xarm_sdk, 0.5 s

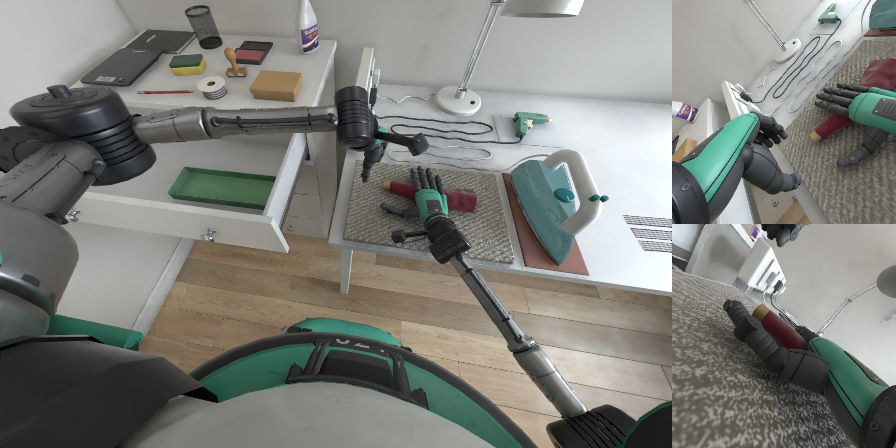R 530 -140 -26, 47 7 -88, 87 13 48, 94, tips 118 39 41, 26 144 97, 4 153 102, -18 145 97, -40 124 85. L 515 2 130, 1 1 -100, -96 28 0, 57, tips 15 -11 125, 21 -83 125, 4 -83 125, -12 -83 122, -28 -86 109. Base. Camera 125 13 534, 48 10 -87, 17 -99 -2
right.set_servo_cartesian([529.8, -139.8, -25.9, 151.6, 0.1, 98.2])
right.set_gripper_position(836)
right.move_thumb(118.2, 39.1, 41.0)
right.move_index(26.4, 143.6, 96.8)
right.move_middle(4.3, 153.4, 102.0)
right.move_ring(-18.2, 145.3, 97.3)
right.move_little(-40.1, 123.6, 84.5)
left.set_servo_cartesian([514.9, 1.9, 129.6, -179.7, 0.7, -106.1])
left.set_gripper_position(502)
left.move_thumb(15.2, -11.0, 124.8)
left.move_index(20.9, -82.8, 125.4)
left.move_middle(3.9, -82.7, 125.1)
left.move_ring(-12.1, -83.2, 121.8)
left.move_little(-27.5, -85.5, 109.4)
base.move(0.0, 0.0, 0.0)

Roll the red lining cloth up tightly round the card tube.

right.set_servo_cartesian([513.7, -140.3, -27.4, 151.7, -0.1, 98.2])
right.set_gripper_position(831)
right.move_thumb(118.2, 39.4, 41.0)
right.move_index(26.6, 143.1, 97.5)
right.move_middle(4.3, 152.7, 102.4)
right.move_ring(-18.1, 145.2, 97.5)
right.move_little(-39.9, 123.0, 85.3)
left.set_servo_cartesian([515.2, 1.9, 129.0, -179.8, 0.7, -106.1])
left.set_gripper_position(500)
left.move_thumb(15.3, -11.2, 124.8)
left.move_index(20.8, -82.3, 125.4)
left.move_ring(-12.1, -83.4, 121.8)
left.move_little(-27.5, -85.1, 109.4)
base.move(0.0, 0.1, 0.0)
